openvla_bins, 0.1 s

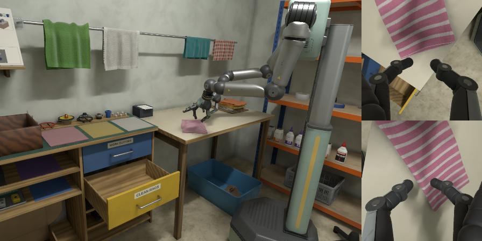R 183 -61 1674, -46 88 13, -82 -47 31, 28, tips 0 -23 145, 23 100 131, 0 22 147, -23 102 130. L 117 -14 1519, -24 81 54, 86 43 -27, 27, tips 0 23 145, 23 -103 129, 0 -22 147, -23 -103 129. Base. Camera 1286, 6 -96 -29

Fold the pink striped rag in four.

127 130 121 122 133 122 56 128 128 128 128 128 128 128 128 128 128 128 128 123 128 127 128 137 121 56 128 128 128 128 128 128 128 128 128 128 128 128 128 128 128
